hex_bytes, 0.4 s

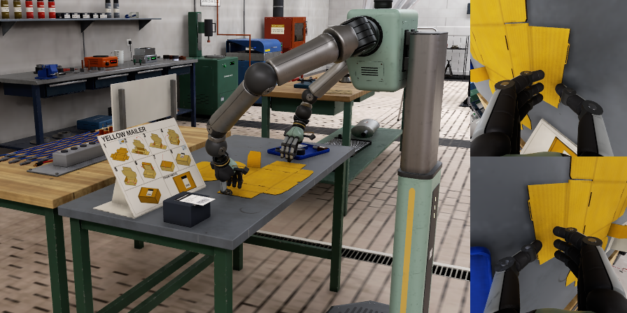R 244 631 2517, -33 80 -49, -36 -59 -72, 18, tips 0 -20 146, 23 16 147, 0 16 146, -23 16 146. L -12 631 2049, 23 81 54, -41 59 -70, 19, tips 0 21 146, 23 -16 146, 0 -16 147, -23 -16 147. Base. Camera 661, 0 24 97, 100 0 0

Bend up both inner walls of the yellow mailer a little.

7E790B7174B68057F9F1E80080F7FD8008008008008008008008008007F16FA719B4580C80CEF58007E67F3800800800800800800800800800800800800
